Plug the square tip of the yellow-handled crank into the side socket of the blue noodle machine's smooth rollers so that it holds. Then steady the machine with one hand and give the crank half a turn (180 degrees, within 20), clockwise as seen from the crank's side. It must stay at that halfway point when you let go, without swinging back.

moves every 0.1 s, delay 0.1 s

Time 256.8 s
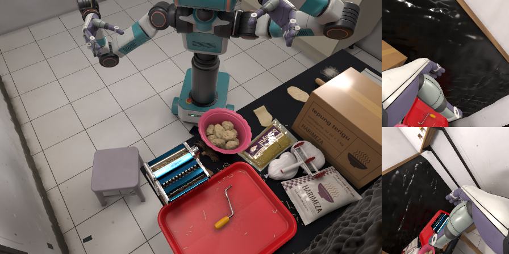C556 R428643441584521449449496414093t515490622i521603619m504605623r487605619l472601598e397714507 L554605404450517415414497551093t515510622i521397619m504395623r487394619l472398598e629631452

hold
R500503500e499502503 L500503499e495510488
R500511498e497508507 L499511498e487527469
R500520497501500500500e496516507 L499521496501500500500e486535467
R499523499e498521504 L500524497e494528483
R500522501e500522502 L501521501e501519496
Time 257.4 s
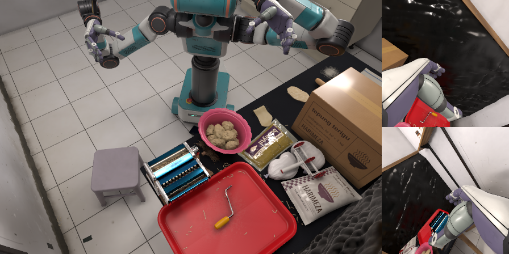C556 R428650440583521449448498414093t515490622i521603619m504605623r487605619l472601598e396718509 L553612402450518416414496551093t515510622i521397619m504395623r487394619l472398598e625640442

R501518502e499520501 L501518503e502514500
R501511502499500500500e495514499 L500512503e501511500
R501503503e495505499 L501502504499500500500
R500499503 L500498504
hold
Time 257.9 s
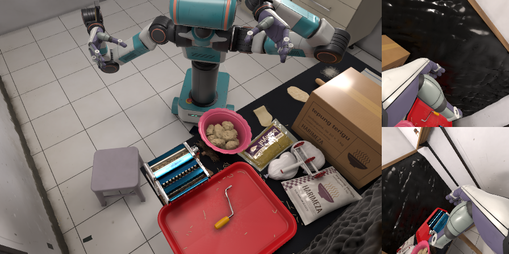C556 R428656441583521449448496414093t515490622i521603619m504605623r487605619l472601598e395727510 L554618404450517415414497550093t515510622i521397619m504395623r487394619l472398598e625648441

hold
hold
hold
Rr500498501
Ri501500500m501500500r500479503l500492504
Ri502500500m502500500r500454495l502470507
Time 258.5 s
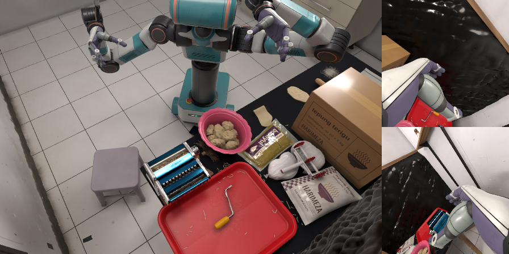C556 R428656441583521449448497414093t515490622i521603619m504605623r487601621l472600599e395727510 L554618404450517415414497551093t515510622i521397619m504395623r487394619l472398598e625647441

Rr503435471l507443493
Ri502500500r504449461l510442473
Rl508462470
Rr501492484l505485476
hold
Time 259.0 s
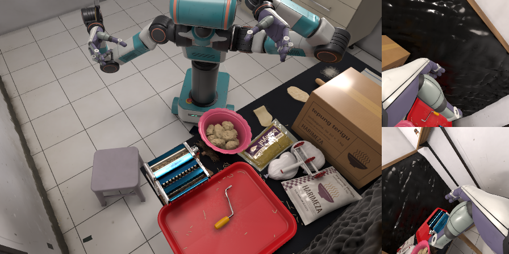C556 R428656441583521449448497414093t515490622i524603619m506605623r491534586l480535579e395727510 L554619404450517415414497551093t515510622i521397619m504395623r487394619l472398598e625647441

Rr500499497l501498495
Rr501498494l501499497 Lr500502501
Li501500500m501500500r500521503l500508504
Li502500500m502500500r500546496l502530507
Lr503565471l507557493
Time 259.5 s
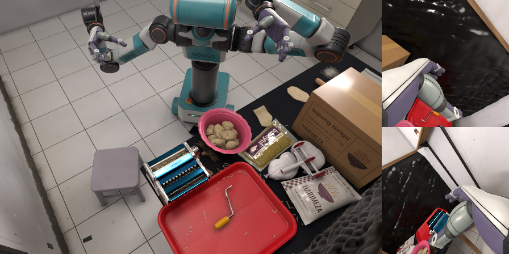C556 R428656441583521449448497414093t515490622i524603619m506605623r492531579l482532570e395727510 L554619404450517415414497551093t515510622i522397619m504395623r487406622l472403601e625647441

Li502500500r504551461l510558473
Ll508538470
Lr501508484l505515476
Lr500502496l502503492
Lr500503493l501502494
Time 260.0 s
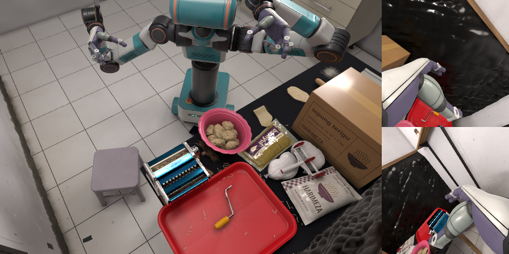C556 R428656441583521449448497414093t515490622i524603619m506605623r492531579l482532570e395727510 L554619404450517415414497551093t515510622i524397619m506395623r491467584l482467574e625647441

R501499500500499499500
R504497499500497497500 Lr500501497
R507495497500495494500 Lr500500498
R510493496501493491500
R513491496501491487500
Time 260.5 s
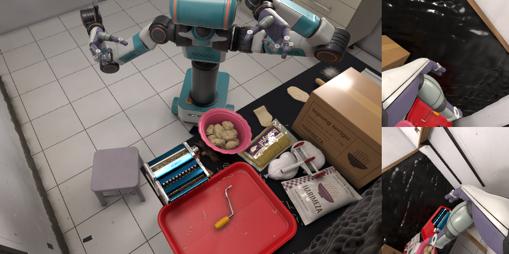C556 R431654440587515454453500412093t515490622i524603619m506605623r492531579l482532570e395727509 L554619404450517415414497551093t515510622i524397619m506395623r491468579l482468571e625647441

R515488496502489484500
R516486495503486481500
R517484495504484478500
R517481494506483475500
R516479493509481473500
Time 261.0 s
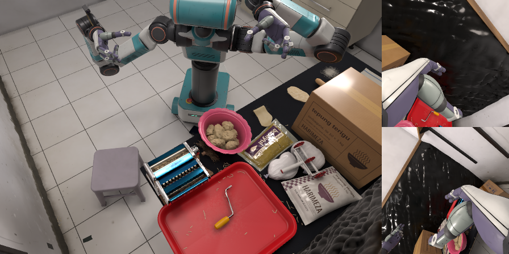C556 R440646438596484478481519404093t515490622i524603619m506605623r492531579l482532570e395726504 L554619404450517415414497551093t515510622i524397619m506395623r491468579l482468570e625647441

R513477492511479470500
R510476489514477468500e501498483
R507475485517476467500e500496483
R504476481521476466500e501496482 L501499501
R501479474525475465500e502496481
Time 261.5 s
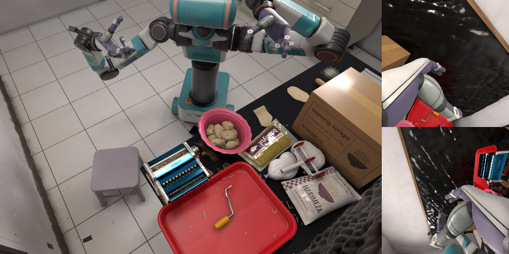C556 R446630433573432504540539417093t515490622i524603619m506605623r492531579l482532570e395725494 L554618404450517415414497550093t515510622i524397619m506395623r491468579l482468570e625647441

R498483466528474464500e502495481
R496488458531474464500e501493481
R496494450534474464500e501492480
R496501442537474464500e502491479 L500499501
R495508433539476462500e504490478
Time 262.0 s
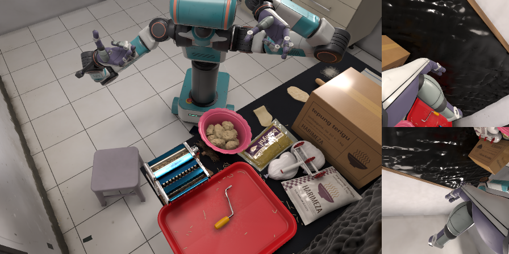C556 R442623408516405474594523475093t515490622i524603619m506605623r492531579l482532570e396722483 L554619404450517415414497551093t515510622i524397619m506395623r491468579l482468570e625648441

R493514424541479459500e506489474
R491520419542483457500e508488471 L501500501
R491526420541487459500
R495531425540490462500
R502535430539493464500e514482466
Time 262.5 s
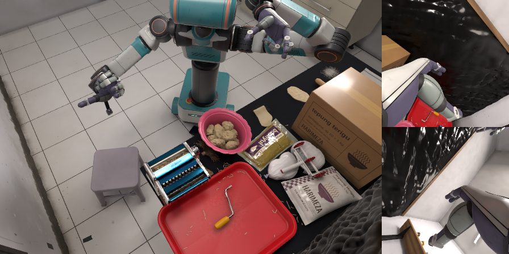C556 R437638358475466409584446498093t515490622i524603619m506605623r492531579l482532570e402713463 L554619404450517415414497550093t515510622i524397619m506395623r491468579l482468570e625647441

R510539438539495467500e517482465
R519542447538495470500e517478468
R525542458538496472500e517475470
R530540468537498474500e518474472
R533539478536500477500e519473474
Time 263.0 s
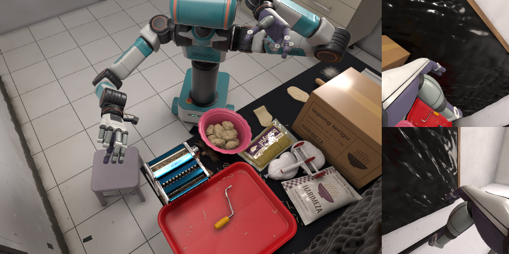C556 R447662332485542410550425457093t515490622i524603619m506605623r492531579l482532570e410704449 L554619404450517415414497550093t515510622i524397619m506395623r491468579l482468570e625647441

R532535487534502481500e519473477
R530530496532503484500e518473480
R527526502530504487500e517474483
R524521506527505489500e516475486
R520516509524506492500e515477488
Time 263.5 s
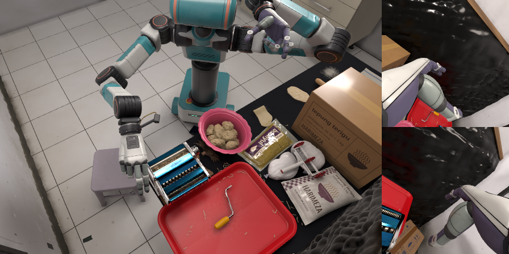C556 R465682329503588453525454415093t515490622i524603619m506605623r492531579l482532570e420689437 L554619404450517415414497550093t515510622i524397619m506395623r491468579l482468570e625647441

R515511511521507494500e513479491
R513508511518506495500e512482493
R510505510515505497500e511484494
R507503509512505498500e508488496
R505502507508504498500e506491496
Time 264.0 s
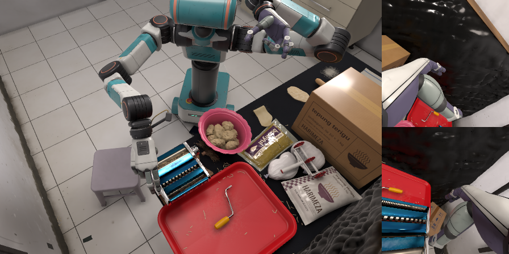C556 R472689336508599487511486402093t515490622i524603619m506605623r492531579l482532570e427678432 L554619404450517415414497550093t515510622i524397619m506395623r491468579l482468570e625647441

R503500505505502499500e504494498
R501499503503501500500
hold
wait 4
R501499501
hold
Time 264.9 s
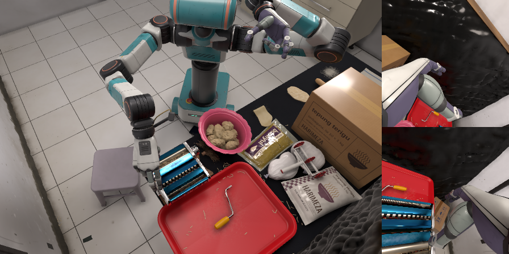C556 R473689338509599494507493400093t515490622i524603619m506605623r492531579l482532570e429676431 L554619404450517415414497551093t515510622i524397619m506395623r491468579l482468570e625647441

hold
L500505490502501497500t500499500i500501500m500501500
L500512479505502494500t500495500i500504501m500504500
R500499500 L500519467509503492500t500492500i500507502m500508500
L500523459511504489500t500490500i500509503m500510500e504514497
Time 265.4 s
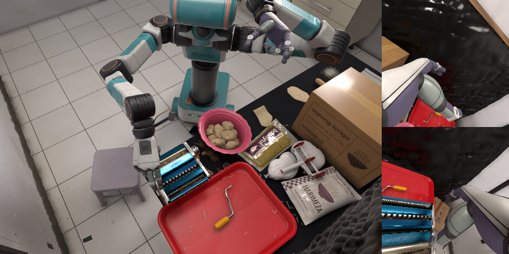C556 R474689338509599494507493400093t515490622i524603619m506605623r492531579l482532570e429676431 L554621399449522417414499552093t515508622i524398619m506396623r491468579l482468570e626650440

L501525455512505488500t500489500i500509503m500511500e502512497
L500526455512505488500t500489500i500509502m500511500e500511494
L499526455511505488500t500489500i500509501m500512500e495510490
L499526455511504487500t500490500i500510501m500512500e493508488
L500526454511504487500i500510500m500511500e490505487
